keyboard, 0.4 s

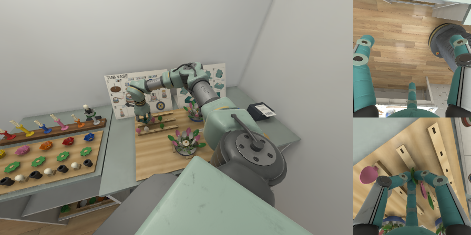R -198 546 524, -2 100 7, 71 -4 71, 4, tips 0 -9 146, 10 6 147, -8 3 146. L -619 273 -7, 0 100 0, 63 0 78, 142, tips 0 82 147, 71 -41 147, -71 -41 147. Base. Head -51 45. Camera 613, 0 70 71, 100 0 0

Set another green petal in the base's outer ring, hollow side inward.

R> d4 r31 s6 k1 e4 x4 thumb 0 3 -2 index -4 -2 -4 middle 4 -1 -1
